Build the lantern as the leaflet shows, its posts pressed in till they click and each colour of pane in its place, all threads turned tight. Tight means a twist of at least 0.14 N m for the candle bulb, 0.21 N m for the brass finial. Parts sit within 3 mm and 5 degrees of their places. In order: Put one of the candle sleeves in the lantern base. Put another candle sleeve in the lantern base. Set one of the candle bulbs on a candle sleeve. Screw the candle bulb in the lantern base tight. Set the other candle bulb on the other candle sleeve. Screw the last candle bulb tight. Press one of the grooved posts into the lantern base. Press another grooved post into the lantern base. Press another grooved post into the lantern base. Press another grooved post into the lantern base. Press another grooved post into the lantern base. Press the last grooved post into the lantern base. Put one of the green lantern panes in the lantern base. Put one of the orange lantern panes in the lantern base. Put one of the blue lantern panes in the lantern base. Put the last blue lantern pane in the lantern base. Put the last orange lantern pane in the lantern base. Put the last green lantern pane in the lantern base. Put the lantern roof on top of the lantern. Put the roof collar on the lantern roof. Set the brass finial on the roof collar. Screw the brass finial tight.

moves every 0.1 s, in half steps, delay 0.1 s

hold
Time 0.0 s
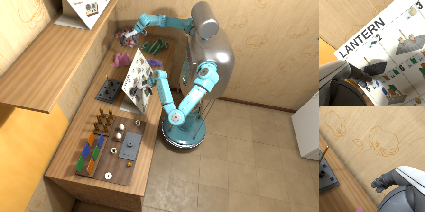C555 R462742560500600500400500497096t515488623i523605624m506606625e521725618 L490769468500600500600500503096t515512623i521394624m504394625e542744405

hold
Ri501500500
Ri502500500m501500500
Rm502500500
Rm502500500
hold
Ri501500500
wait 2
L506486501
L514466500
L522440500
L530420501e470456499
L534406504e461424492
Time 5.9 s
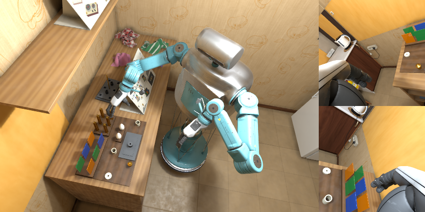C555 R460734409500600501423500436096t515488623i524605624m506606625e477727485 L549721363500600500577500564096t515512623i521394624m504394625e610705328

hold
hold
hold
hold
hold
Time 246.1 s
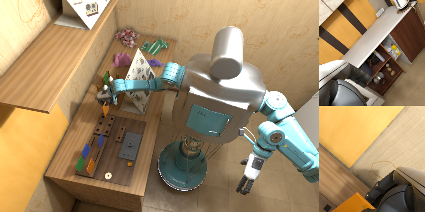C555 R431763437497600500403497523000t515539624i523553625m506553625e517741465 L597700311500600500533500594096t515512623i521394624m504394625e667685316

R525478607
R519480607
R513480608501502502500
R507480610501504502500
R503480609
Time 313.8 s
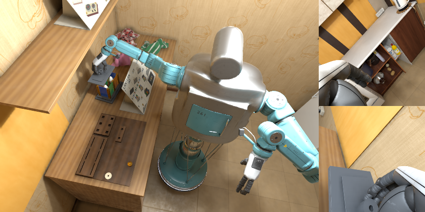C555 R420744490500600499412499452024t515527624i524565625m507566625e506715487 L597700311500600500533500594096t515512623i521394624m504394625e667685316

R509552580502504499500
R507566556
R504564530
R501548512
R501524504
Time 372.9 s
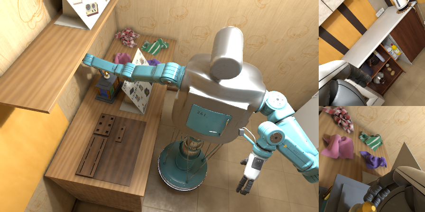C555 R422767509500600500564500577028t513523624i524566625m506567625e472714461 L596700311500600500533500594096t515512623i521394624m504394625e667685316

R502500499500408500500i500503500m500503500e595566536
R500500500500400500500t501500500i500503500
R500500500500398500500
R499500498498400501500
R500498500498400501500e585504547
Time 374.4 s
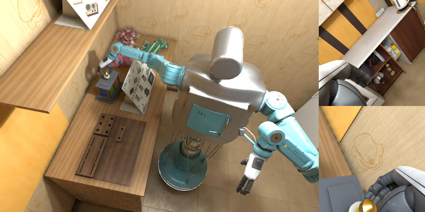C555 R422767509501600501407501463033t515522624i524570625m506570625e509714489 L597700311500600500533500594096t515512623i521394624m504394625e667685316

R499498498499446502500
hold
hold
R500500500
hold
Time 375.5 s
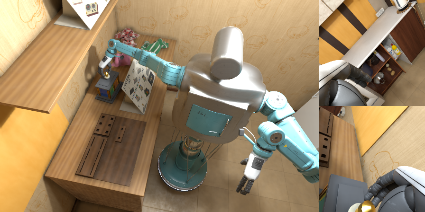C555 R422767509500600500423500436027t515525624i524567625m506567625e496708487 L597700311500600500533500594096t515512623i521394624m504394625e667685316

Ri500496500m501500500
Rt500502500i499500500m500499500
R501500502500506500500t501509498i499499499m500497498
R501500502499528498500t501515497i499496499m500494498
R501500502500554500500t501513497
R500500500500578500500e583544507
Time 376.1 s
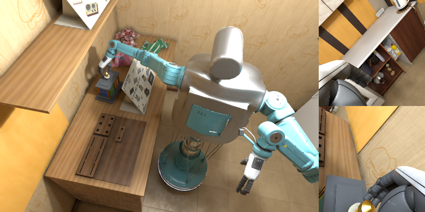C555 R422767509501600500415500447024t515527624i524565625m507565625e498709488 L597700311500600500533500594096t515512623i521394624m504394625e667685316

R499502498500594500500i499494498m499493497e574556490
R500502500500600500500t501513497m499492497e554554479
R498500501500602500500t501514496i499493498
R498500501500602500500t502515496m500492497
R498500501501602502500e487546460
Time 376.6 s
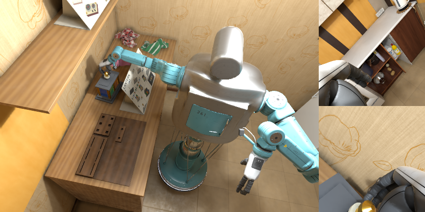C555 R422767509501600500404501528023t515527624i524565625m506565625e514721486 L597700311500600500533500594096t515512623i521394624m504394625e667685316

R499500502501602502500
R499500502500602500500
R499500502500602500500
R499500502500604500500
R498500501499604498500
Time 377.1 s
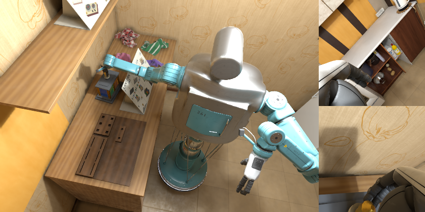C555 R422767509499600499463500593023t515526624i524564625m507564625e505731474 L597700311500600500533500594096t515512623i521394624m504394625e667685316

R498500501499602498500
R500500500501602498500
R500500500501600498500
R500500500499588498500
R501500502499574498500
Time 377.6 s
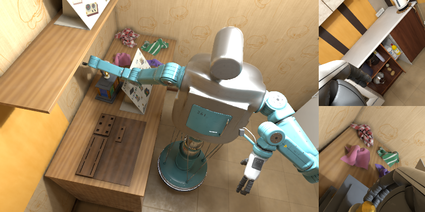C555 R422767509499600500549500587023t514526624i523564625m507564625e481724463 L597700311500600500533500594096t515512623i521394624m504394625e667685316

R500500500499552498500
R500500500499526498500
Rt504517496
R500500500
hold
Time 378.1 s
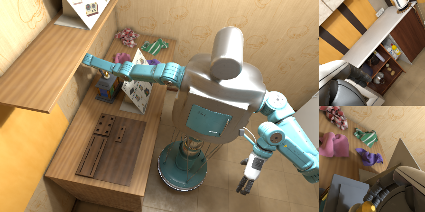C555 R422767509500600501574500568023t514526624i523564625m507564625e469711460 L597700311500600500533500594096t515512623i521394624m504394625e667685316

Rt503513497i500496499m499494498
Rt501504499i500499499m500498499
Rt500499500i500501500m500501500
Rt500499500i500501500
R500500500498494501500t500498500i500502500m500502500
R500502500498472501500t500498500i500503500m500502500
R500502500499448498500t500497500i500504500m500504500e558566515
R499502498499424498500m500503500
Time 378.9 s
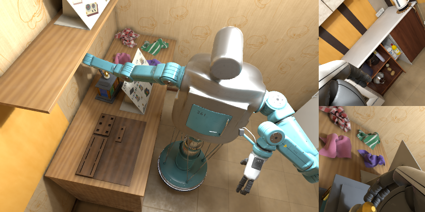C555 R422767510499600500568500573028t513523624i524566625m506567625e472715460 L596700311500600500533500594096t515512623i521394624m504394625e667685316

R499500498500408500500t501500500i500502500m500503500
R500500500498400501500
R500500500498398501500t502501500i500501501
R500500500500400500500e591518546
R500498500501400502500i500501500
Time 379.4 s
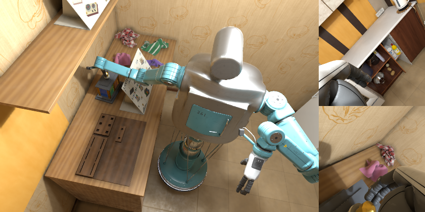C555 R422767509500600500495500600033t514522624i524570625m506571625e494730468 L597700311500600500533500594096t515512623i521394624m504394625e667685316

R498498501498398501500
R498498501498398501500
R498498501499400502500
R500498500497400503500
R501498502496400501500
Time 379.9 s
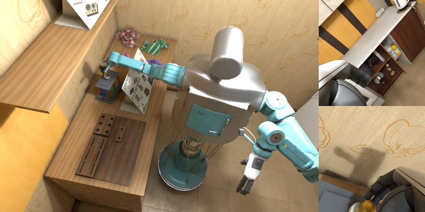C555 R422767509501600501423500564033t515522624i524571625m506571625e512727480 L597700311500600500533500594096t515512623i521394624m504394625e667685316

R499498502498400501500
R496498501499400502500
R496498501499400502500
R498498501499406502500
R498498501498416501500
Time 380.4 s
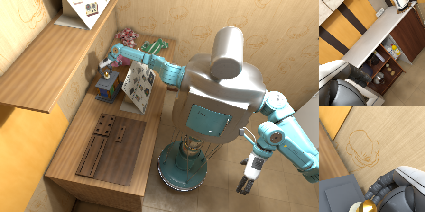C555 R422767509501600500402501480033t515522624i524571625m506571625e508715488 L597700311500600500533500594096t515512623i521394624m504394625e667685316

R498498501500446500500
hold
R502500499
R502498499500500500500
R500500500
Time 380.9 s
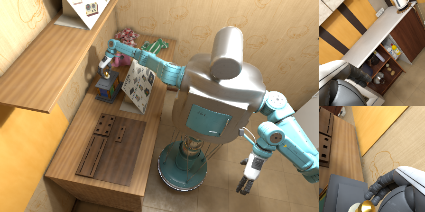C555 R422767509500600500423500436033t515522624i524571625m506571625e495708487 L597700311500600500533500594096t515512623i521394624m504394625e667685316

hold
hold
Rt500505500i500496500m500495500
hold
Rt500505500i500496500m500495500
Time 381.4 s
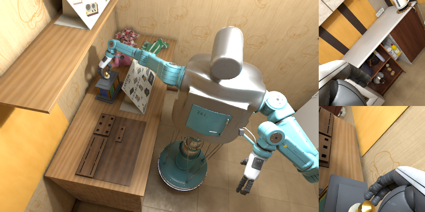C555 R422767509500600500423500436032t515523624i524570625m506570625e495708487 L597700311500600500533500594096t515512623i521394624m504394625e667685316

Rt500499500i500496500m500495500
Rt500499500i500496500m500499500
R500500500500502500500i500495500
Rt500505499i500499500m500498499
R501502502500506500500t501511498i499498499m500495498
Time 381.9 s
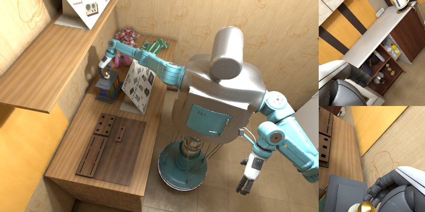C555 R422767508500600500423500436026t515524625i524564626m506566626e495708487 L597700311500600500533500594096t515512623i521394624m504394625e667685316

R501502502500528500500t501514497i499496499m500493498
R501500502500554500500t501512497i499495498
R500500500500578500500t501513497i499494498e582546505
R500502500500592500500t501514497i499493498m499492497e575548494
R500500500500600500500t501515496e554556477
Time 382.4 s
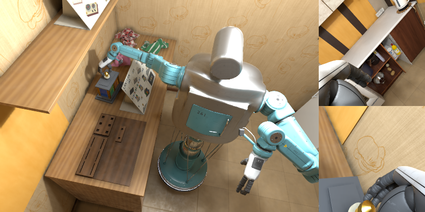C555 R422767509500600500406501466023t515527624i524565625m507565625e507714488 L597700311500600500533500594096t515512623i521394624m504394625e667685316

R500500500500602500500t501516496i499492498m499491497
R498502501498602501500e507550463
R498502501501602502500
R499500502500602500500
R499500502500602500500
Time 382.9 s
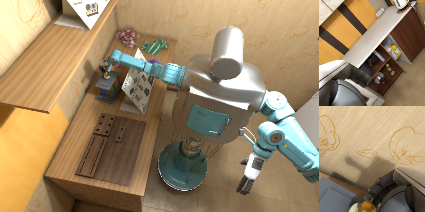C555 R422767509500600500415500553022t515527624i524564625m506564625e513727480 L597700311500600500533500594096t515512623i521394624m504394625e667685315

R499502502500602500500
R500502500499604498500
R500502500499604498500
R498502501499602498500
R501502502501602498500
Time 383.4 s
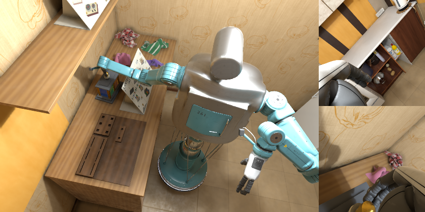C555 R422767509499600500499500600022t514526625i524563625m506564625e496731468 L597700311500600500533500594096t515512623i521394624m504394625e667685316

R500500500499600498500
R500500500499588498500t504517495i498494498m500493497
R500502500499574498500
R500500500499552498500
R500500500499526498500
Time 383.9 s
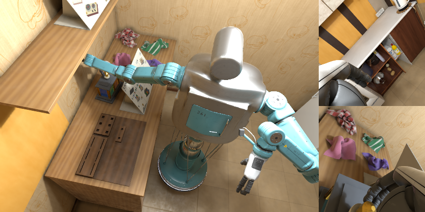C555 R422767509499600500569500573023t513526624i523563625m506564625e473717460 L597700311500600500533500594096t515512623i521394624m504394625e667685316

hold
R500500500
hold
Rt504513497i500495499m500494498
Rt501504499i500498499m500498499
Rt500499500i500501500m500501500
Rt500499500m500501500
R500500500498494499500t500499500i500502500m500502500
R498500501498472499500t500498500i500503500m500503500
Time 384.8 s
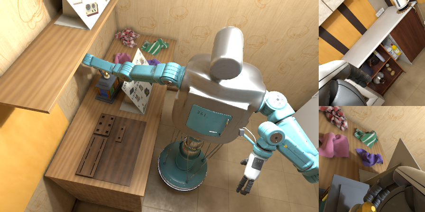C555 R422767510500600501573500568026t513524624i523564625m506565625e469711460 L597700311500600500533500594096t515512623i521394624m504394625e667685315

R500502500500448500500t501497500i500504500m500504500
R501502498500424500500e582582521
R501500498498408501500t501500500i500503500m500503500
R499500498498400501500t501501500
R498500501500398500500m501501500
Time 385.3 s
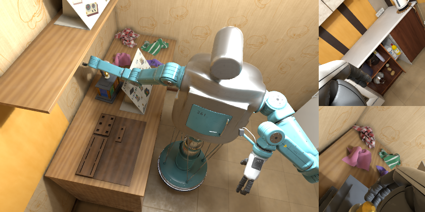C555 R422767509500600500531500595033t514521624i523569625m506570625e484726463 L597700311500600500533500594096t515512623i521394624m504394625e667685316

R498500501500398500500t501501500
R500500500500400500500i500501500e585506547
R500498500498400501500
R500498500498398501500
R498498501499398502500
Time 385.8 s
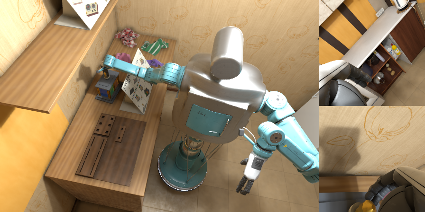C555 R422767509501600501444500583033t515523624i523571625m507571625e506731474 L597700311500600500533500594096t515512623i521394624m504394625e667685316

R498498501499398502500
R499498502498400501500
R499498502498400501500e489452536
R499498502496400501500
R498498501496400501500
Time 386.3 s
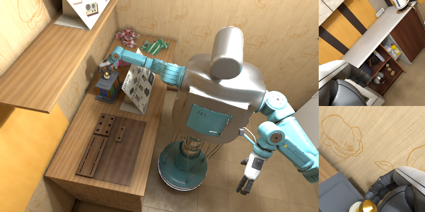C555 R422767509501600501400501507033t515523624i523571625m507571625e513721486 L597700311500600500533500594096t515512623i521394624m504394625e667685316

R498496501499406502500
R498496501501416502500
R498498501501446502500
R498498499500478500500
R502500499
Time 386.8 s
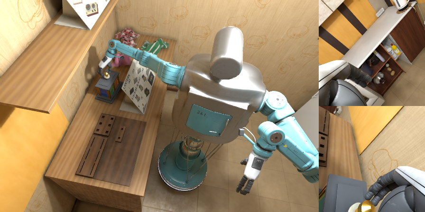C555 R422767509500600500420500440033t515523624i523571625m507571625e496709486 L597700311500600500533500594096t515512623i521394624m504394625e667685316

hold
hold
hold
Rt500502500i500499500m500497500
Rt500505500i500496500m500495500
Rm500495500
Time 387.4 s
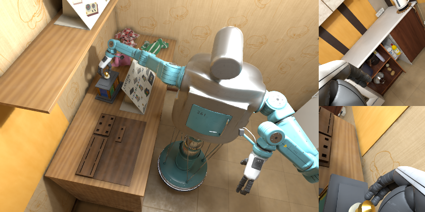C555 R422767509500600500423500436033t515523624i523571625m507571625e495709486 L597700311500600500533500594096t515512623i521394624m504394625e667685316

Rt500504500i500496500m500495500
Rt500499500i500496500m500499500
hold
R500502500500502500500t500502499i500501500m500498499
R500502500500506500500t501509498i500499499m500495498
R501500502500528500500t501515497i499496499m500493498
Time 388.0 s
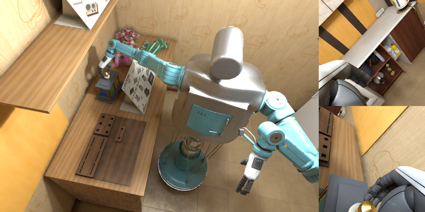C555 R422767509500600500422500437026t515525624i524566625m507566626e495709486 L597700311500600500533500594096t515512623i521394624m504394625e667685316

R500500500500554500500t502517496i499493498m499492497
R500500500500578500500m499492497e582550503
R498500501500594500500t501515496m499491497
R498500501500600500500
R498500501499602502500m500492497e536538480
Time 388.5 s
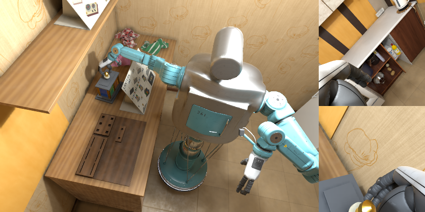C555 R422767509501600500401501483023t515527624i524565625m506565625e510718487 L597700311500600500533500594096t515512623i521394624m504394625e667686315

R498500501499602502500
R498500501501602502500
R498502501500602500500
R499500502500602500500
R499500502500602500500
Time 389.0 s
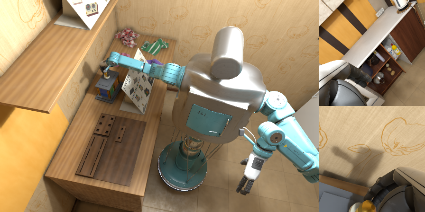C555 R422767509500600499432500573023t514527624i524565625m506565625e512728480 L597700311500600500533500594096t515512623i521394624m504394625e667685316

R499502502501604498500
R499502502499604498500
R499500502499602498500
R501500502499602498500
R501500502501600498500
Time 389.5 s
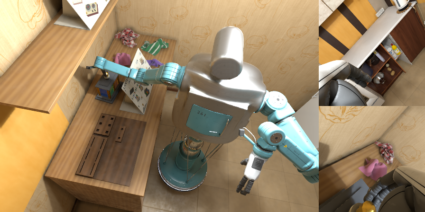C555 R422767509499600499516501599023t513527624i523564624m506565625e491729467 L597700311500600500533500594096t515512623i521394624m504394625e667685316

R501500502501586498500t504517496i499496499
R501500502499572498500
R500500500499554498500
R500500500499528498500
hold
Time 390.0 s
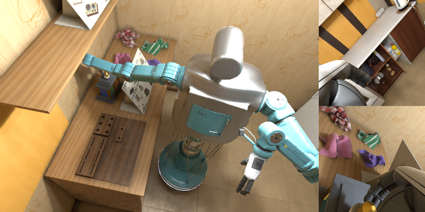C555 R422767509499600500572500569023t513527624i523564625m506565625e470712460 L597700311500600500533500594096t515512623i521394624m504394625e667685316

hold
Rt504513497i500496499m500494498
Rt502505499i500498500m500498499
Rt500499500i500501500m500501500
R501502502498496499500t500499500i500501500m500501500
R501502502498474499500t500499500i500502500m500502500
R500502500500450500500t500499500i500503500m500502500
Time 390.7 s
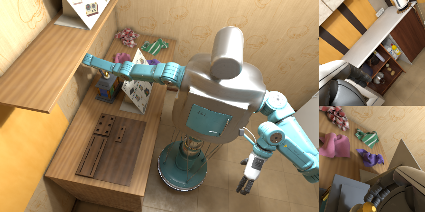C555 R422767510500600500573500569026t513524624i523565625m506566625e469710460 L597700311500600500533500594096t515512623i521394624m504394625e667685316

R501502498500426500500t501498500i500503500m500503500
R501500498498410499500t500498500i500501500e594570532
R501500498498402499500
R502500499499398498500m500501500
R500502500500398500500t501500500i500501500m500501500
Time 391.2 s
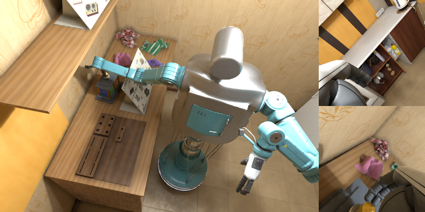C555 R422767509500600500516500599032t513522625i523568625m506570626e489728466 L597700311500600500533500594096t515512623i521394624m504394625e667685316

R499500498498398501500i500502501e588506549
R499500498498398501500t502501500
R500500500498398501500i500502500
R500500500498398501500
R500498500498398501500
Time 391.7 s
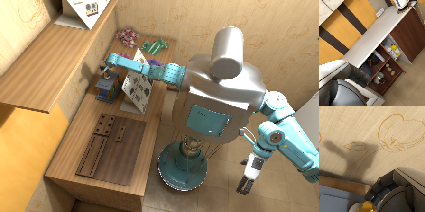C555 R422767509501600500425500566033t515522625i523570625m506571626e510729478 L597700311500600500533500594096t515512623i521394624m504394625e667685316

R501498502498398501500
R501498502498400501500
R499498502499400502500
R499498502499400502500
R498498501498404501500
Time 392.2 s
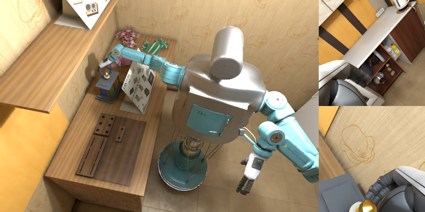C555 R422767509501600501400501491033t515523625i523571625m506571626e512718488 L597700311500600500533500594096t515512623i521394624m504394625e667685316

R498498501498414501500
R499498498498444501500
R499498498500476500500
hold
hold
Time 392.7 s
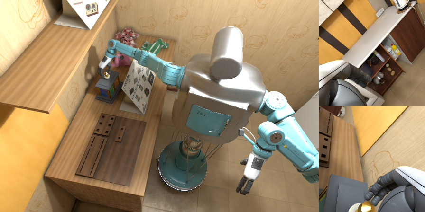C555 R422767508500600499423500436033t515523625i523571625m506571626e495708487 L596700311500600500533500594096t515512623i521394624m504394625e667685316

R500500500500500500500
hold
hold
Rt500505500i500496500m500495500
Rt500506500m500494500
Rt500506500i500496500m500494500
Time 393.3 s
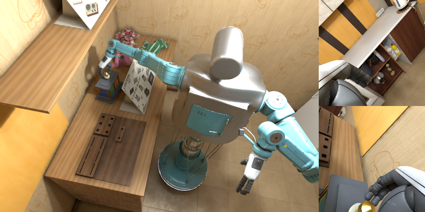C555 R422767509500600500423500436031t515524625i523570625m506570626e495708487 L597700311500600500533500594096t515512623i521394624m504394625e667685316

Rt500500499i500496500m500494499
Ri500496500m500499499
R500502500500502500500i500495500
Rt501514497i500497499m500494498
Rt502525493i499493497m499489496
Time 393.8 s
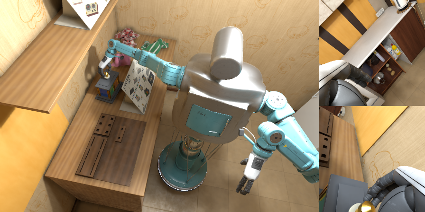C555 R422767508500600500423500436026t515524624i524564626m506565625e495708487 L597700311500600500533500594096t515512623i521394624m504394625e667685316

R501500502t502525493i499492497m499489496
R500500500500504500500t502522493
R498500501500526500500i498491497m500488495
R498500501500552500500
R500500500500574500500e578544506
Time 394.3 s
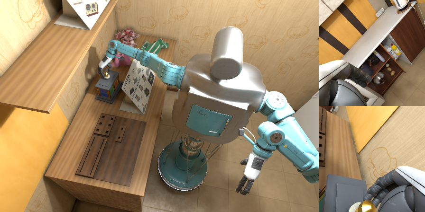C555 R422767509500600500415500447022t515528624i524565625m506565625e498710487 L597700311500600500533500594096t515512623i521394624m504394625e667685316

R498500501500586500500t502523493i499490497
R498500501500594500500t502526491i499488496m499486494
R498500501501596502500t502529490i498487496m499485494e540534487
R498500501499596502500t503530489i498486496
R498500501499596502500
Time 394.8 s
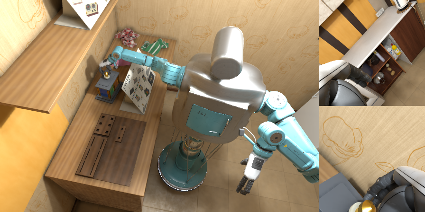C555 R422767509500600500403500522022t515528624i524564625m506564625e514719487 L597700311500600500533500594096t515512623i521394624m504394625e667685316

R499500502500596500500
R499500502500596500500
R499500502500594500500
R499500502499590498500
R499500502499580498500
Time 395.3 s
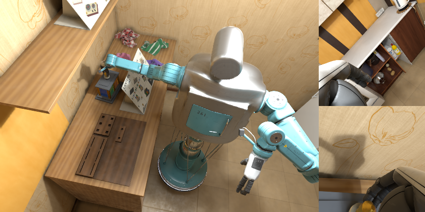C555 R422767509499600500451500587021t513527624i524563625m506564625e508728478 L597700311500600500533500594096t515512623i521394624m504394625e667685316

R501500502501570498500t507531488
R501500504501558498500
R501500504499546498500
R503500503499528498500t511531488m500484493
R502500501
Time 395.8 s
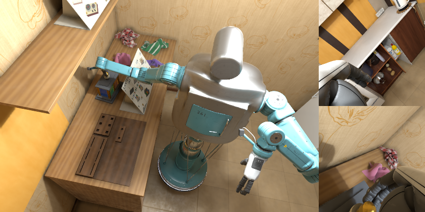C555 R421767509499600500501500600021t509528624i525562625m506565625e494728470 L597700311500600500533500594096t515512623i521394624m504394625e667685316

hold
Rt513531488
hold
R501500502499510498500
R501500502499522498500t514532488i497488495m498484493
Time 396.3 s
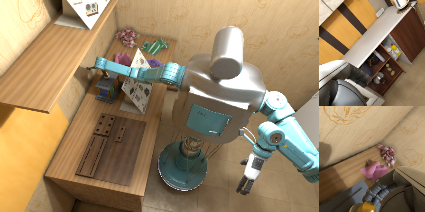C555 R422767509499600500503500600021t510527624i525562625m508565625e493728469 L597700311500600500533500594096t515512623i521394624m504394625e667685316

R501500502499536498500
R501500502498544501500
R502500501498546501500t515532488
R502500501499542498500
R502500501499536498500
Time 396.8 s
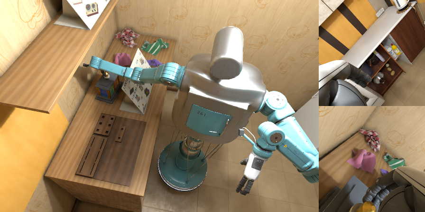C555 R422767509499600500535500594021t510527624i525562624m507565625e485725466 L597700311500600500533500594096t515512623i521394624m504394625e667685316

R502500501500530500500t517532487
R502500501500522500500
hold
hold
Rt518532487i496489496
